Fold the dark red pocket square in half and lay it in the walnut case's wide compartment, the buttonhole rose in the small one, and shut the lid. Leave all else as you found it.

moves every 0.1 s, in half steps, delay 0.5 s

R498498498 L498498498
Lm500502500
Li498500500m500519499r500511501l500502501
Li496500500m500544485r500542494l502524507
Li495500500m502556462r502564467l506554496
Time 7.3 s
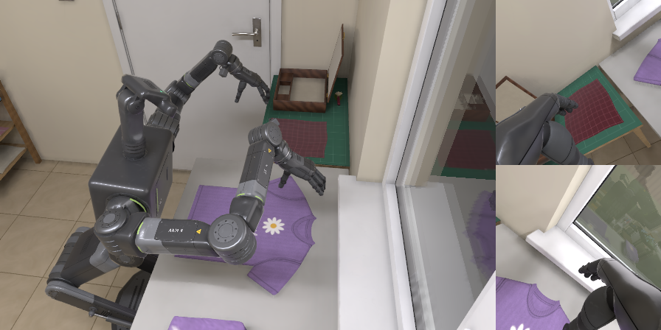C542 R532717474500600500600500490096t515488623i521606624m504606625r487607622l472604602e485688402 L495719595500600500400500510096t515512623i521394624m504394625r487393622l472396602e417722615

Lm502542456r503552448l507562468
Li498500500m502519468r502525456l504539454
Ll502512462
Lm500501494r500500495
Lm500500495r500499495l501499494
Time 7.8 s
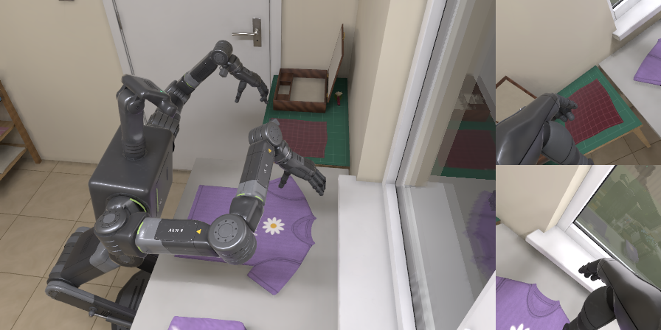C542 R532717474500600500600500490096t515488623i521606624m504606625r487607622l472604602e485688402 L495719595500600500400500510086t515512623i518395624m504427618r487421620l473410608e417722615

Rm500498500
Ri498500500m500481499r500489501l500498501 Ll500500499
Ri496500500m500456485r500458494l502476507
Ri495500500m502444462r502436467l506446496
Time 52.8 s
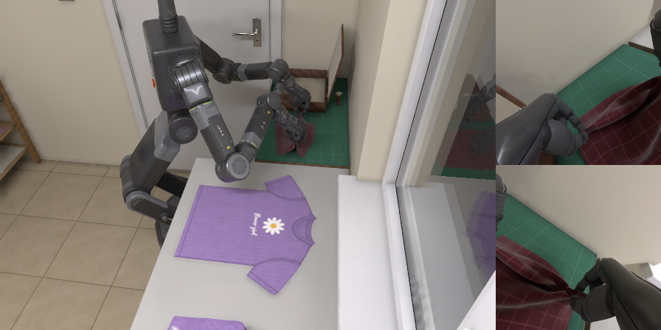C542 R539755578503600506598498482000t516539624i517553624m507545562r490543556l478542551e478732512 L548755624500600493402502519000t516461624i517447625m507455563r490457556l478458551e464731677

R512416519496492485500e547480525 L511414525495500487500e525450547
R517432542497490488500 L515432546499498490500e518452552
R523450567497490490500 L520450569503494492500e508462551
R526472589499492492500 L526472589506490497500e498476540
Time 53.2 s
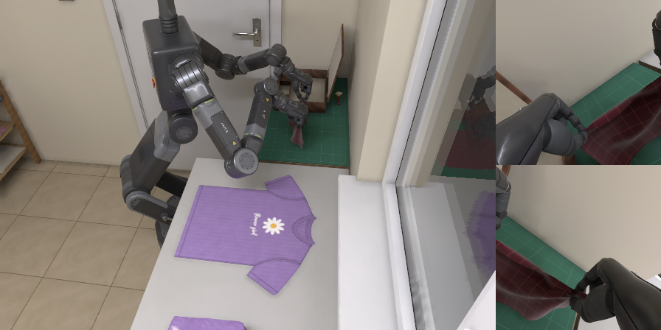C542 R542738579514599504598486488000t516539624i517553624m507545562r490543556l478542551e486728513 L551738627510599490403511519000t516461624i517447625m507455563r490457556l478458551e466728680

R527486600499494494500 L527488598508488499500e491490529
R527494602498494496500 L527494600508488499500
R527496602498494496500 L527496600510488497500
R525496601500494496500 L529494602510488497500
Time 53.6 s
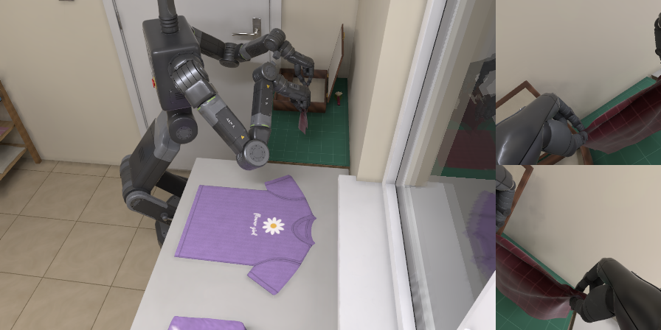C542 R546722586523597503597477495000t516539624i517553624m507545562r490543556l478542551e495724519 L554722634518598488404520518000t516461624i517447625m507455563r490457556l478458551e471718690

R525496601500494496500 L527496600510488499500
R527498598500494496500 L527498596510488499500
R529500596500496496500e516478574 L530502592512486501500
R532504594500498496500 L532506590516486504500
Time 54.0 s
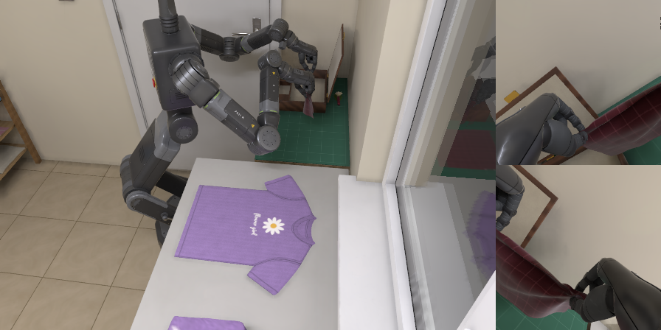C542 R552720606527596502596473500000t516539624i517553624m507545562r490543556l478542551e505724538 L560720654520598495403520511000t516461624i517447625m507455563r490457556l478458551e470715698

R532508590 L535504586518486504500
R532510588500500498500 L535508586517484506500
R533510584 L535508582517484506500
R530508576500500498500 L530508572516486504500
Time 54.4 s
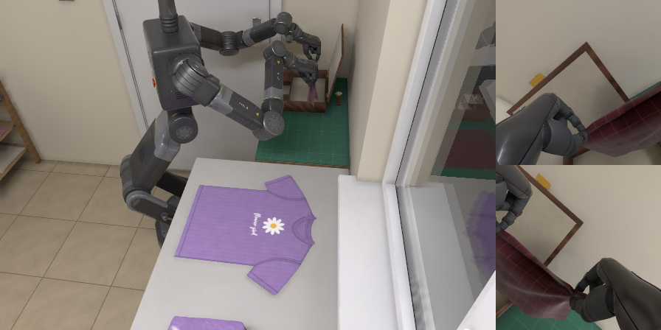C542 R559720627529596503596471504000t515539624i517553624m507545562r490543556l478542551e509721556 L567720676520598504402520504000t516461624i517447625m507455563r490457556l478458551e468711704

R524508559500500498500e505468547 L524506557512490503500
R513504532e508476521 L513502532508494501500
hold
hold
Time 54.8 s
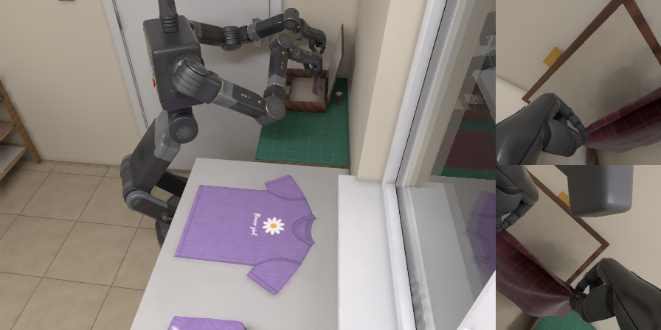C542 R566721647530595502595470505000t515539624i517553624m507545562r490543556l478542551e511716572 L574722695515597517401516495000t516461624i517447625m507455563r490457556l478458551e471705705

hold
hold
hold
L498498496
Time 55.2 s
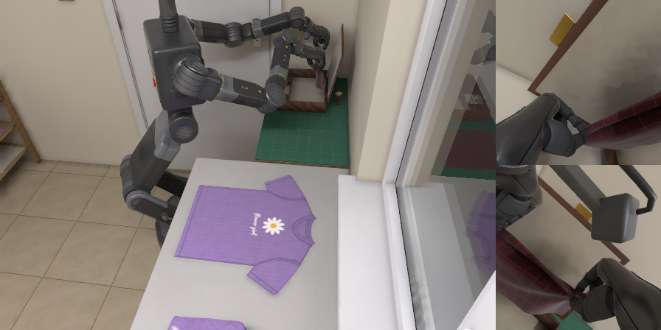C542 R570723658531595501595469505000t515539624i517553624m507545562r490543556l478542551e512710583 L579723706511596525401514490000t516461624i517447625m507455563r490457556l478458551e474700704

R501498494
hold
R498498496
hold
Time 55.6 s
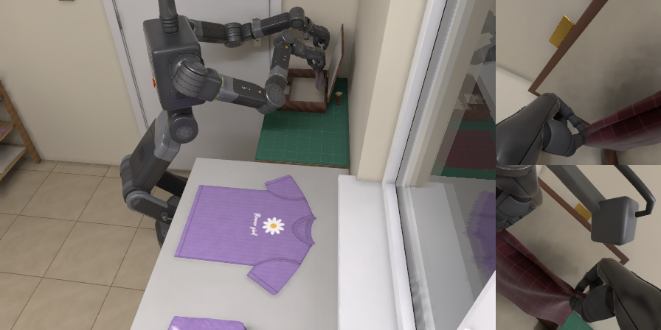C542 R570723658531595501595469505000t515539624i517553624m507545562r490543556l478542551e512710582 L578723705511596525402514490000t516461624i517447625m507455563r490457556l478458551e474701704

hold
hold
hold
hold
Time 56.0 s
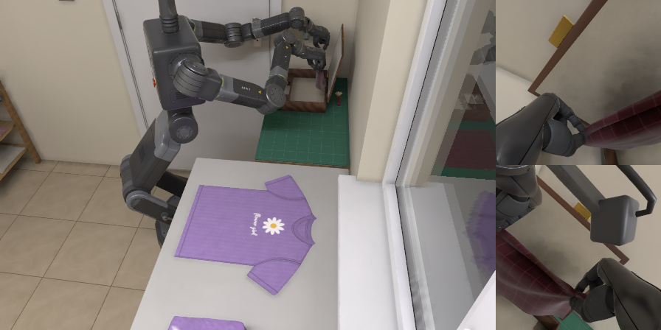C542 R570723657531595501595469505000t515539624i517553624m507545562r490543556l478542551e512710582 L578723705511596525402514490000t516461624i517447625m507455563r490457556l478458551e474701704

hold
hold
hold
hold
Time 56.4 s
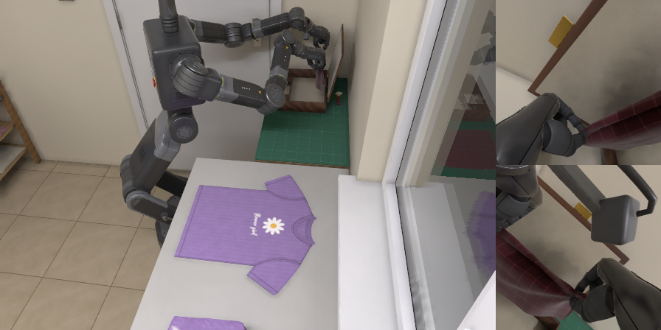C542 R570723657531595501595469505000t515539624i517553624m507545562r490543556l478542551e512710582 L578723705511596525402514490000t516461624i517447625m507455563r490457556l478458551e474701704

R504518504 L510508503501500494500
R507538511e500500502 L521520508502500486500
R505554511e502500498 L521534506502500482500
R501552506500500498500e496506496 L512538503502500484500
R494552501e490516497 L490540503501500490500
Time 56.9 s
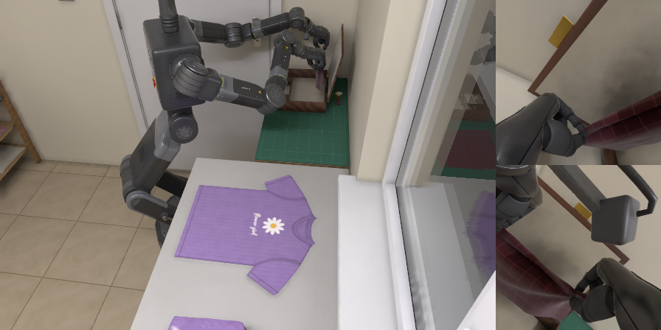C542 R570723657531595501595469505000t515539624i517553624m507545562r490543556l478542551e512710582 L578723705511596525402514490000t516461624i517447625m507455563r490457556l478458551e474701704

R488542499 L467534504
R488538499 L457536505502500502500
R488538501 L459536505501500508500
R486540500 L465542504499500510500
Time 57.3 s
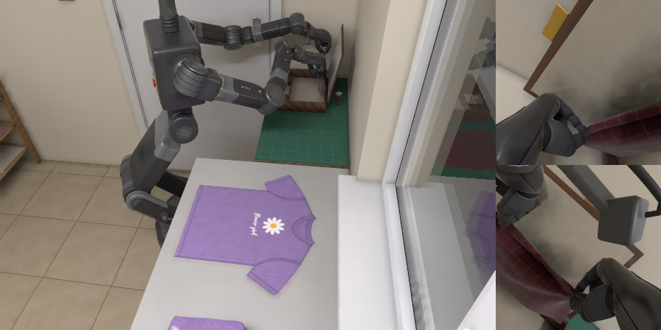C542 R572732659531595501595469505000t515539624i517553624m507545562r490543556l478542551e512710582 L583729707520594526403523490000t516461624i517447625m507455563r490457556l478458551e474703704

R484540498 L468544502499500512500
R482536500 L470544503499500512500
R478536502e494506497 L468546502499500512500
R475536503e502498496 L468546502499500512500
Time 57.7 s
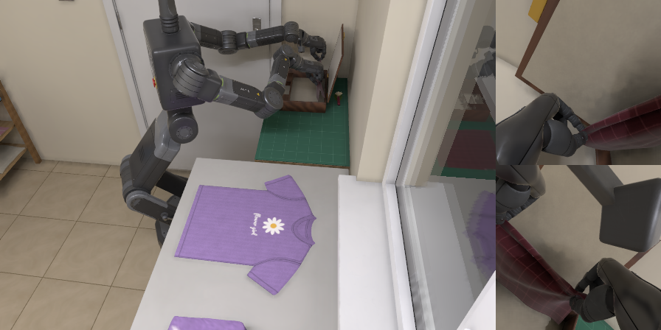C542 R570741660531595501595469505000t515539624i517553624m507545562r490543556l478542551e510714582 L577737708521594527404525491000t516461624i517447625m507455563r490457556l478458551e467710706

R476536501e498504498 L468546502498500514500
R474536501e490512499 L469544505498500514500
R472536501e492508501 L469544505498498514500
R472532501e498502502 L470540503498500514500
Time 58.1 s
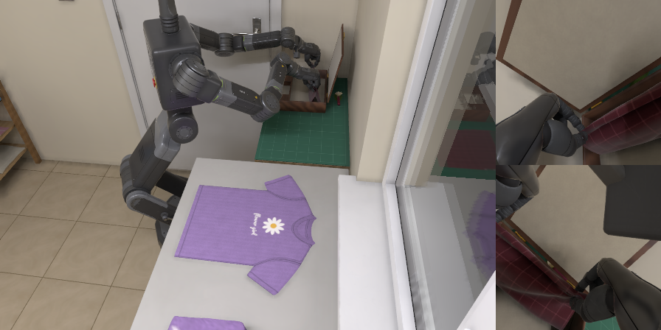C542 R566750660531595501595469505000t515539624i517553624m507545562r490543556l478542551e507718582 L570747709514596526402517490000t516461624i517447625m507455563r490457556l478458551e463714708

R474528501e496504502 L473532503499500512500
R484516500 L484518502501500508500
hold
L498498496
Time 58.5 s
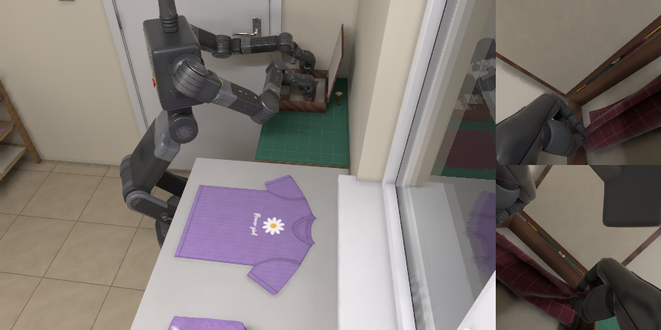C542 R561758661531595501595469505000t515539624i517553624m507545562r490543556l478542551e506719581 L563757710504597525401507490000t516461624i517447625m507455563r490457556l478458551e459716709

hold
hold
R498498498
hold
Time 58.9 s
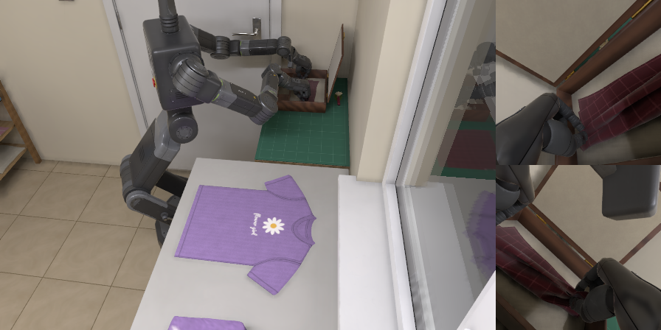C542 R557763662531595501595468505000t515539624i517553624m507545562r490543556l478542551e505720581 L558763711497597524401500490000t516461624i517447625m507455563r490457556l478458551e458718709

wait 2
R502488496 L509474495501500492500
R509480495 L521450492500500486500e503488506
R513476495 L529438489500500482500e509484505
R515480496502500502500 L534440488502500480500
R515482494 L538444484502500480500
R515482494 L544452485502500480500
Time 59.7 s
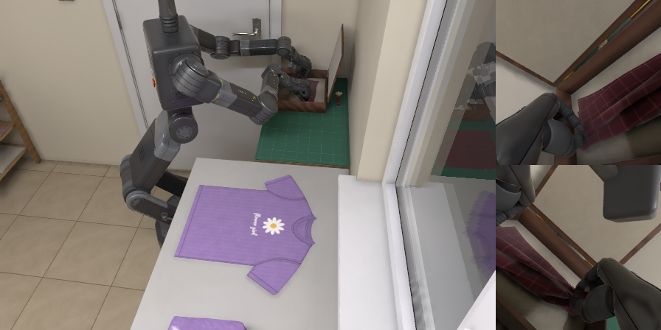C542 R557764662531595501595469505000t515539624i517553624m507545562r490543556l478542551e505720581 L558763711497597524401500490000t516461624i517447625m507455563r490457556l478458551e458718709

R511486495 L548470487502500484500
R508490497 L547488489502500486500
R500500498 L525514495501500494500
R492506499 L496534502502500504500
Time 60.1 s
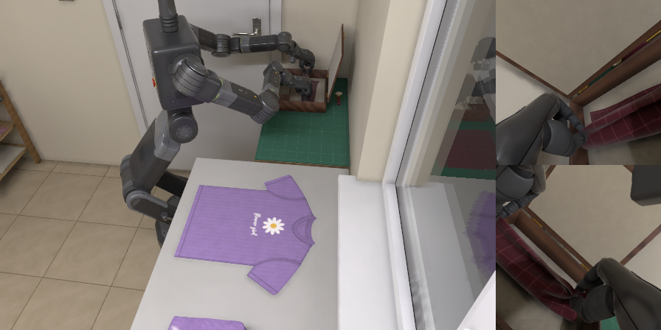C542 R559760662531595502595469505000t515539624i517553624m507545562r490543556l478542551e506719581 L564753709509596525401512490000t516461624i517447625m507455563r490457556l478458551e459716710

R484512500 L475540507501500512500
R480512502 L467540508498500516500
R480514502 L465540508498500518500
R480514502 L463540506498500518500
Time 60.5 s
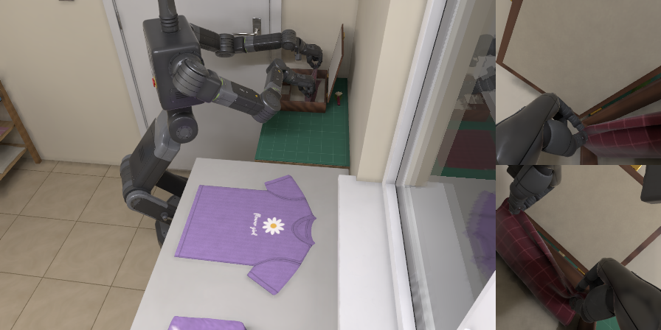C542 R562757661530595502595470505000t515539624i517553624m507545562r490543556l478542551e507717580 L575746707520595526403523490000t516461624i517447625m507455563r490457556l478458551e464714706

R480514500 L465534504498500516500
R480510500 L469528505498500514500
R486504500 L480516502
R494500499
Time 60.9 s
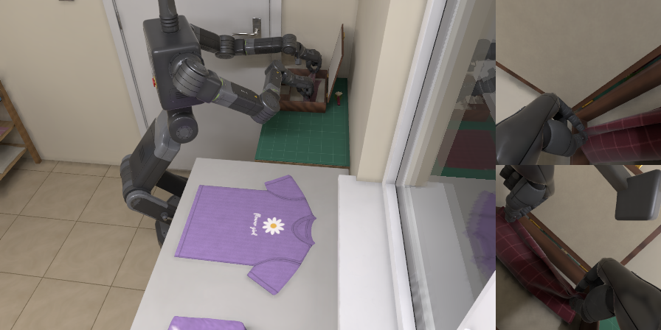C542 R560760661530595502595470505000t515539624i517553624m507545562r490543556l478542551e506719581 L572754708514596525402517490000t516461624i517447625m507455563r490457556l478458551e463716705

hold
hold
hold
hold
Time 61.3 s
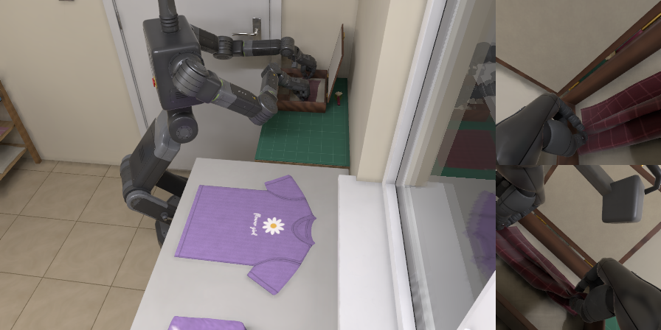C542 R556763662530595502595470505000t515539624i517553624m507545562r490543556l478542551e504721581 L564762710503597524401505490000t516461624i517447625m507455563r490457556l478458551e461717706

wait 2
R502486496 L507470495502500496500
R506474497 L513444493503500490500
R510466497498500498500 L519428492502500486500
R513464495e516482502 L519430490502500486500e507484511
R514462498e518480500 L525428489502500484500e513480506
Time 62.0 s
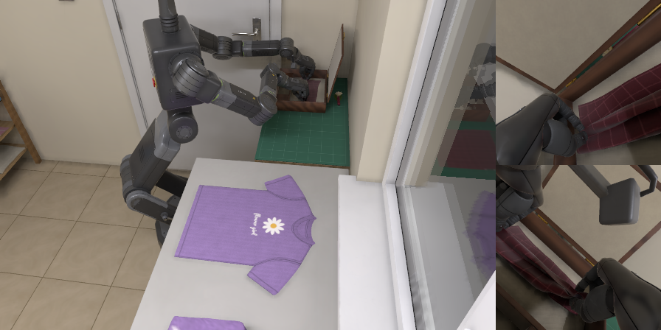C542 R555763662530595502595470505000t515539624i517553624m507545562r490543556l478542551e504721581 L563763710501597524401504490000t516461624i517447625m507455563r490457556l478458551e460717706

R518464498 L532432487502500484500
R521468496 L540446484502500486500
R521476496 L546460483502500486500
R521482496 L546478485501500488500
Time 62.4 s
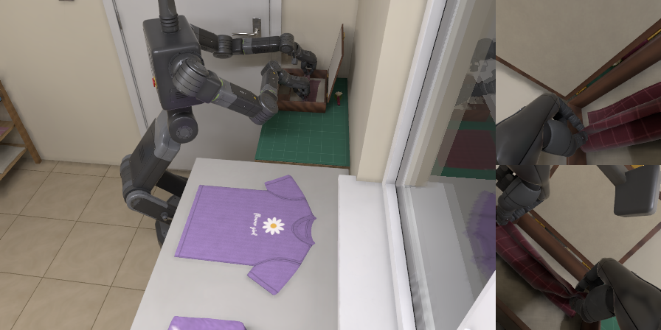C542 R557759662531595501595469505000t515539624i517553624m507545562r490543556l478542551e505720581 L566754709507597525401510490000t516461624i517447625m507455563r490457556l478458551e461716707

R517488496 L542490485501500490500
R510494497 L525496489
hold
hold
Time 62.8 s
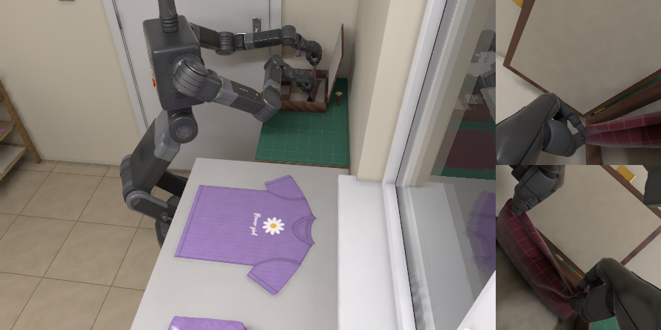C542 R560752662531595501595469505000t515539624i517553624m507545562r490543556l478542551e508716581 L573741707517595526403521490000t516461624i517447625m507455563r490457556l478458551e465712707

R496496498
hold
hold
hold
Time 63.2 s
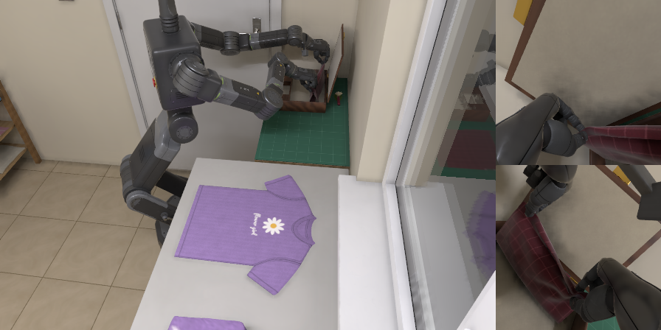C542 R564750661531595501595469505000t515539624i517553624m507545562r490543556l478542551e509714581 L582738705524594527404527490000t516461624i517447625m507455563r490457556l478458551e470710702

hold
hold
hold
hold
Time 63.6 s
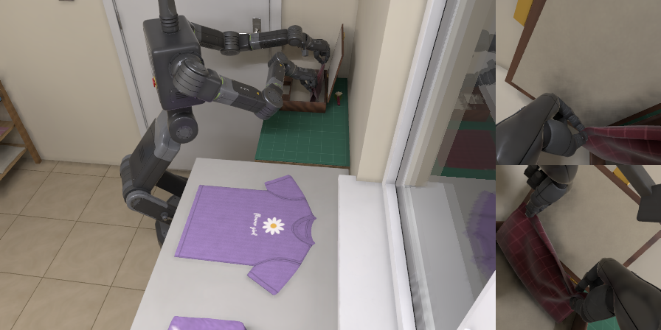C542 R564750662531595501595469505000t515539624i517553624m507545562r490543556l478542551e509714581 L582738705524593527404527490000t516461624i517447625m507455563r490457556l478458551e470710702

R492512499 L500514502
R486524498502500500500 L497532506
R484530498 L487542507502500502500
R484526498 L477540509501500506500
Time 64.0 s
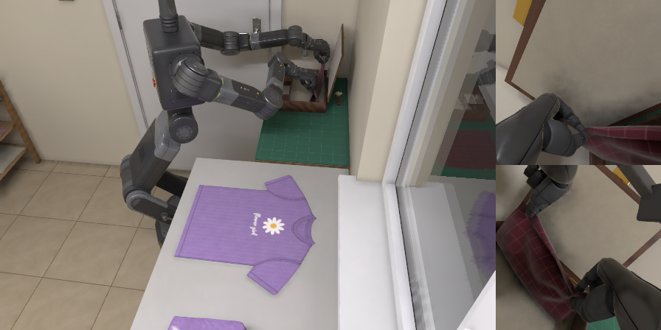C542 R564750661531595501595469505000t515539624i517553624m507545562r490543556l478542551e509714581 L582738705524593527404527490000t516461624i517447625m507455563r490457556l478458551e470710702

R484522500 L467540508499500510500
R482520500 L463540508499500512500
R484518498 L459538507498500514500
R484516498 L457538507498500518500
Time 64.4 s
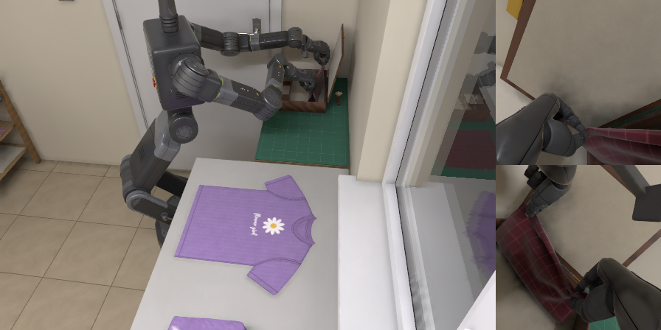C542 R563753662531595501595469505000t515539624i517553624m507545562r490543556l478542551e508716581 L582742705524593527404527490000t516461624i517447625m507455563r490457556l478458551e470711702

R484514498 L457536507498500518500
R482512498e498502502 L459534507498500516500
R484510500 L461530506499500512500
R486508498 L465526504499500512500
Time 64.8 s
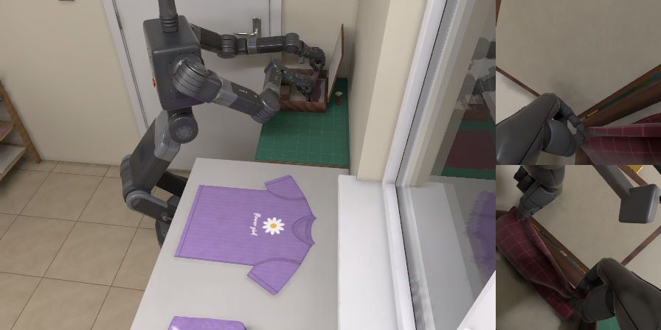C542 R560758662531595502595469505000t515539624i517553624m507545562r490543556l478542551e506719581 L576751708518595526403521490000t516461624i517447625m507455563r490457556l478458551e466714704

L477516504
hold
hold
hold
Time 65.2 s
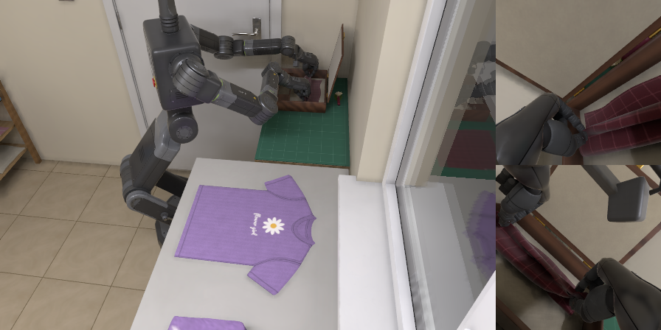C542 R556762662531595502595469505000t515539624i517553624m507545562r490543556l478542551e505720581 L567759710506597525401509490000t516461624i517447625m507455563r490457556l478458551e462717706

hold
Ri502489496
Rt501506498i501494498m500500502r500499502l500499501 Lt500494498i501505498m500500502r500501502l500501501
Rt500496500i499505500m500499507r500499504l501498505 Lt499506500i499493500m500501503r500501504l501502505
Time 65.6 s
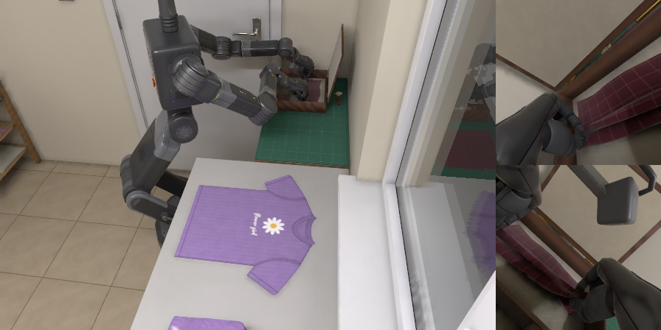C542 R555763662531595502595469505000t515539624i517553624m507545562r490543556l478542551e504721581 L562764711501597525401504490000t516461624i517447625m507455563r490457556l478458551e459718707

Rt499489501i498512501m500500507r500497507 Lt499514501i498485501m500501509r500503507l501503506
Rt499488501i498514501m500499509r500498508l500499503 Lt499516501i498484501m500501506r500502508l501502507
Rt500491501i499510501r500499505l500500502 Lt499511501r500501505
Rt500497500i500504500r500501503l500500502 Li500496500m499500502r500500502
Rr500500502 Lt500501500r500500501
Rr500500501l500500502 Lm500500502r500500501
Lm500500502
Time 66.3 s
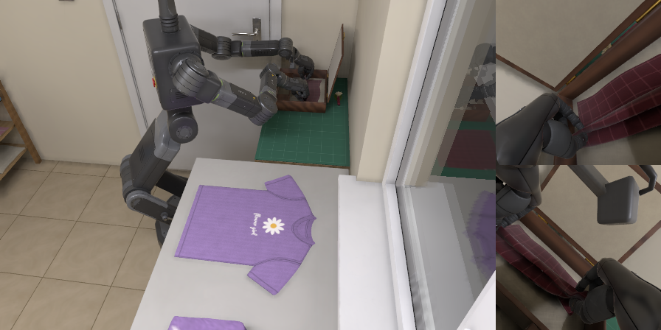C542 R555763662531595502595469505000t515535624i516557625m507544568r490541560l479540555e504721581 L562763711501597524401504490001t516465624i516442625m507456567r490459560l479460555e459718707

hold
Rl500499501
R496498500 L496496498m500500501
R488494501 L488492499
R478486502 L478488502
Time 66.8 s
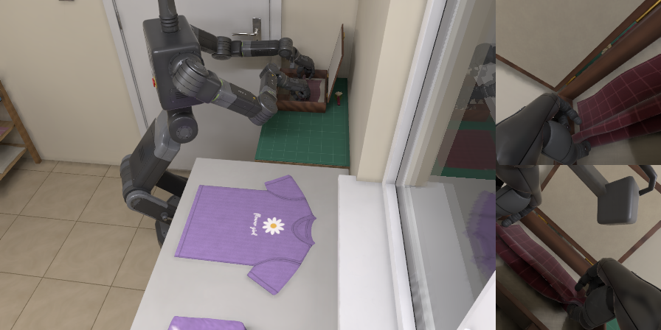C542 R555763662531595502595469505013t515527624i515566625m507543574r490540566l478540558e504721581 L562763711501597524401504490018t515476625i516431626m506456573r490460566l479461559e459718707

R472474501l501500500 L472476503e479496526
R472464501e512488501 L472464503
R476454497e524474499 L478448498
R485446490e523474495 L487440490
R492448481e517482488 L498438486
R498456480 L504446480
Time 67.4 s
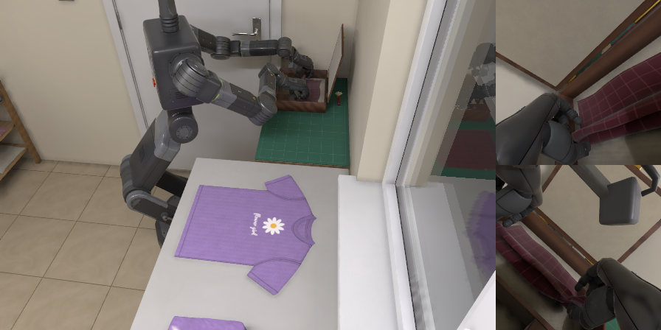C542 R553762662531595502595469505013t515527624i515566625m507543574r490540566l478539559e504721581 L560762711501597524401504490018t515476625i516430626m506456574r490460566l479461559e457718709

R500474486 L504466484
hold
hold
hold
